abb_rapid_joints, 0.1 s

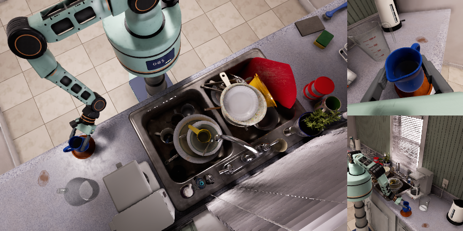R joints 91 83 23 111 -17 -71 152, 299 -537 107, 49 -79 -38, -85 -53 0, 61. Torso joints 469. Camera 659 -204 1192, -24 12 -96, 49 87 -1
MoveAbsJ [90.8,82.6,23.5,111.1,-16.6,-70.7,152.1], vmax, fine, tool0;
g_MoveTo 60.9;
Set_torso [469.0];

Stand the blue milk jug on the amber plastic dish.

MoveAbsJ [90.5,85.7,22.9,107.9,-17.1,-70.8,152.2], vmax, fine, tool0;
g_MoveTo 51.0;
